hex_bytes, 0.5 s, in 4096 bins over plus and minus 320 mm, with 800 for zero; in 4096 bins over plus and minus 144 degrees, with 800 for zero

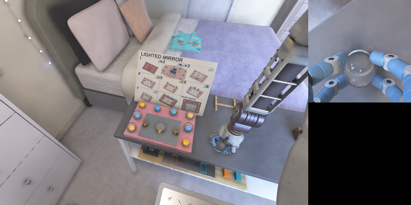R 319 642 276, 0 100 0, -69 0 73, 29, tips 18 -23 146, 18 22 146, -18 23 146, -18 -22 146. Base. Camera 672, 0 76 64, 100 0 0

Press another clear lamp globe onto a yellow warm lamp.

828894656800800800E908027FA8028008078058008077FF8007FD804800800800
